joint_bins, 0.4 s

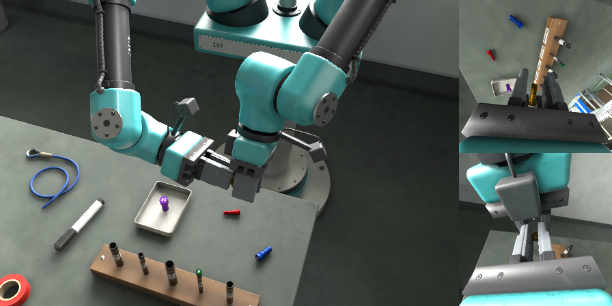R joints -6 59 72 76 62 30, 727 41 196, 13 98 -14, 91 -6 40, 13. L joints -8 47 83 143 -33 118, 735 79 183, 41 -4 -91, 91 -6 41, 26. Camera 1173 179 788, -63 -19 -75, -29 96 0

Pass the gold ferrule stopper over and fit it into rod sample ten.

129 127 129 127 127 129 0 128 126 129 128 127 128 91
